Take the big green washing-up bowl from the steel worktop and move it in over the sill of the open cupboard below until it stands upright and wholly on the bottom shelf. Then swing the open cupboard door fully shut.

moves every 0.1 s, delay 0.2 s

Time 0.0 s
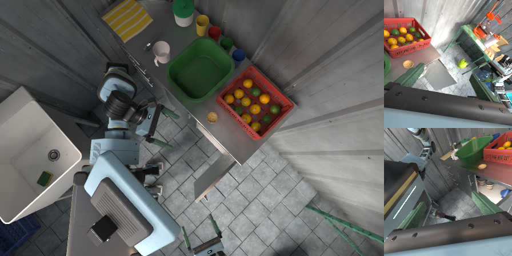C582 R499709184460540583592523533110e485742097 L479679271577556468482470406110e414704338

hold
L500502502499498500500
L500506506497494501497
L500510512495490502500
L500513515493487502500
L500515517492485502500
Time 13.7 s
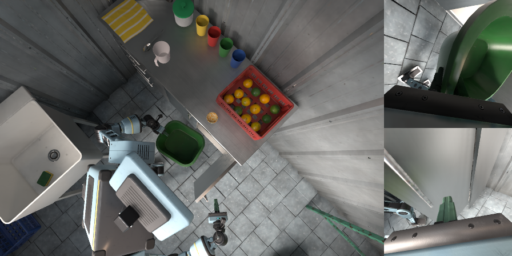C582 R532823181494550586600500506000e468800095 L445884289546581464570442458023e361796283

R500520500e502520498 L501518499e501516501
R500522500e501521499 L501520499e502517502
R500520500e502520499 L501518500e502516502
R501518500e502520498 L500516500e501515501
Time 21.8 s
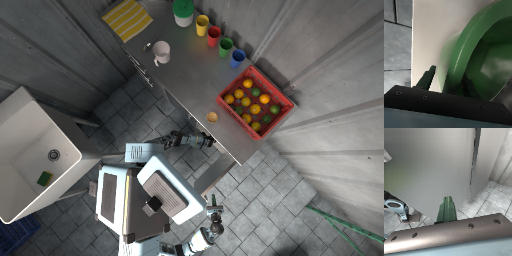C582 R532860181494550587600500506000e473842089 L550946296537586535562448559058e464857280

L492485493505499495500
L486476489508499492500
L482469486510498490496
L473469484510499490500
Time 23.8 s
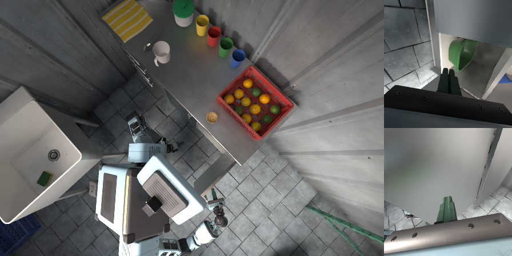C582 R531860192478550584597500526000e480842099 L475903274572562531557422525003e395836311

R498500519500491500500 L478486495501505498500
R499500510500495500500 L488492497
R500500503 L497498499501501500500
hold
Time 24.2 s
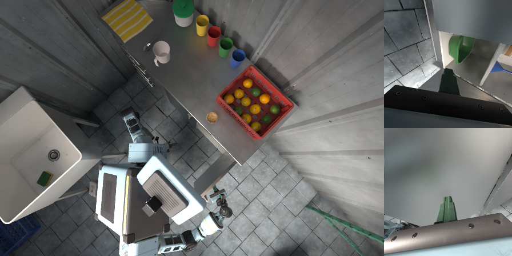C582 R530860203463550578591500542000e489838112 L463895271576560524557420519000e389824317

hold
hold
R500500500
L499501501
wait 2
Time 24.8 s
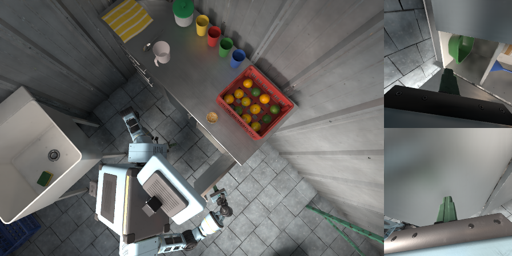C582 R530860203463550578590500543000e489838113 L463895271576560524557420518000e389824317

hold
R492501508
R482501518500502500500
R476501528500505500500
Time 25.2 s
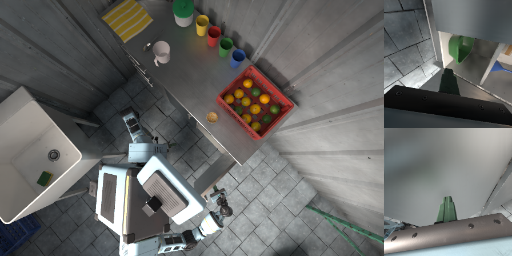C582 R530860203463550578590500543000e489838113 L462895271576560524557420518000e389824317

R473501535500508500500
R474500539500510500500
R477500539501510500500
R480500542501510500500
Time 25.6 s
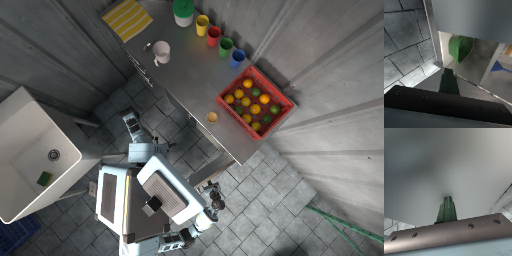C582 R520861216470551581594500534000e485843114 L462895271576560524557420518000e389824317

R484500544500510500500
R489500545500511500500
R494500545500511500500
R498500545500510500500
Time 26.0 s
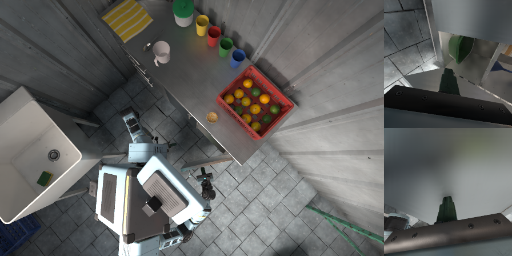C582 R512861235483550585598500519000e482847122 L462895271576560524557420518000e389824317

R501500545500510500500 L502501500500499500500
R506500545500510500500 L510501501500496499500
R509500544500510500500e494497542 L519500502501492498500
R510500536500509499500 L530500504502488497500
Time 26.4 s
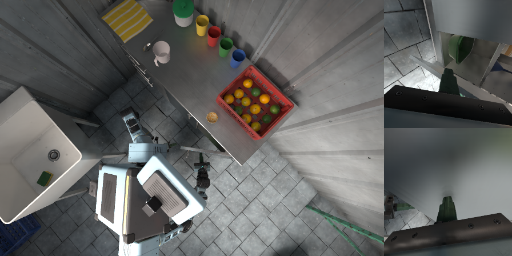C582 R511860255497550587600500503000e481848137 L463895271576560525557420519000e389824317

R508501524500507499520 L538500505502485496500
R507501503500504500500 L543500509502484496500e515539472
R504501481500501500540 L543500514501485497500e522534478
R503500464500500500539 L540500519501488498500e523525486
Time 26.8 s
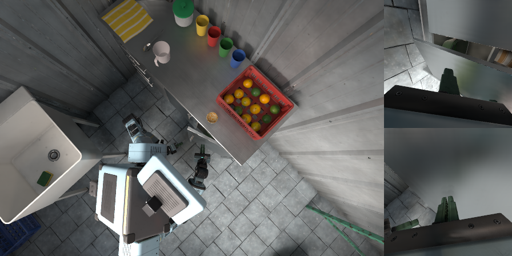C582 R515860269507550586600500492010e479846152 L478895273572555541548417527000e389837307

R503500455500500500540 L536500524501490499500
R503500452500500500540 L533500527500492500500
R503501453500500500540 L531500527499494500500
R502500463500500500535 L528499527500496500500
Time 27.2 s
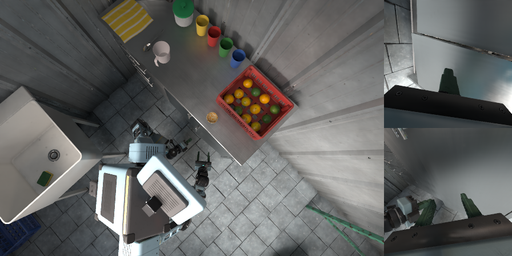C582 R516860252508550586600500491068e478849140 L495896283565553555540415534000e399849300

R501500474 L524499526500497500500
R501500486 L518500521
L514500517
L511500513
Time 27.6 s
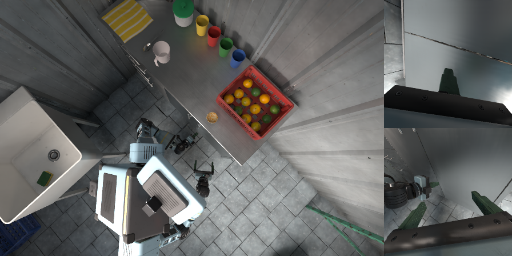C582 R517860238508550586600500491110e477851125 L507895294562553558538415537000e408851301

L511499511
L511500510
L510500509e509498506
L506499506
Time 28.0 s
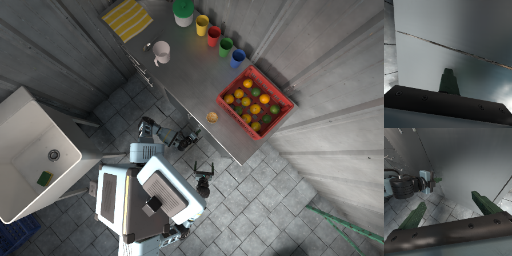C582 R517860237508550586600500491110e477851124 L512896300562553558538415536000e412850304

hold
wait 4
R501501501
hold
hold
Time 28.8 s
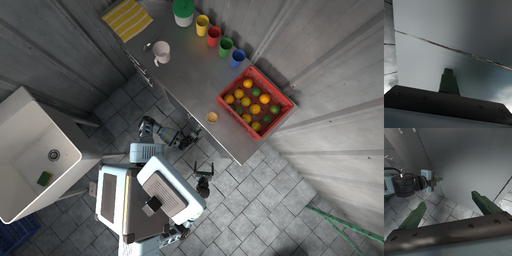C582 R517860237508550586600500491110e477851124 L512896300561554558539416537000e413849305

hold
L498499499
L489499490501500499531
L476498477
L468495470500500500540
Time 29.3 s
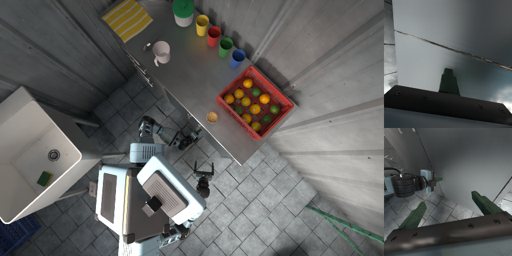C582 R517861237508550586600500491110e477851124 L512895300561553558539415537000e413850305

L467492468500500500540
L468491469500500500540
L474492475501500500540
L482494483501500500540e491500493
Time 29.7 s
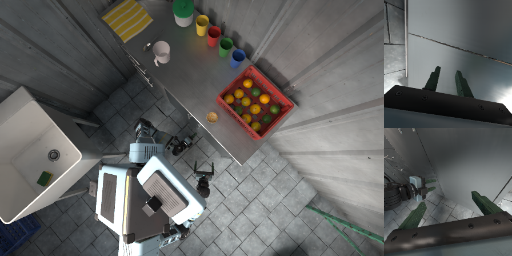C582 R517861237508550586600500491110e477851124 L500893288561553558539415537043e404850300

L491497492500499500538
hold
hold
L501500500
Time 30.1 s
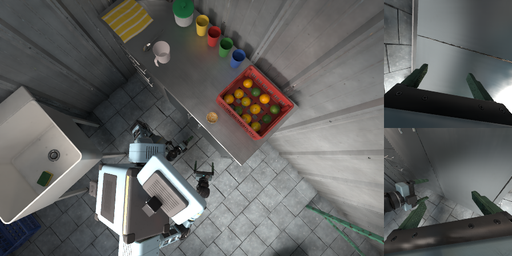C582 R517861237508550586600500491110e477851124 L491890280561553559539415536101e399850297

hold
hold
hold
hold
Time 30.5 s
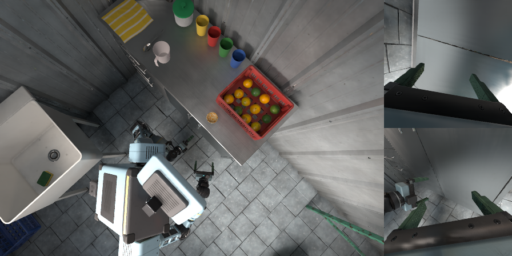C582 R517861237508550586600500491110e477851124 L491890280561553559538415537110e399851297

hold
hold
hold
hold
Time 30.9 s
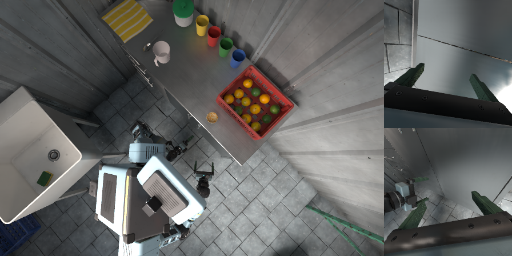C582 R517861237508550586600500491110e477851124 L491890280561553559538415537110e399851297

done
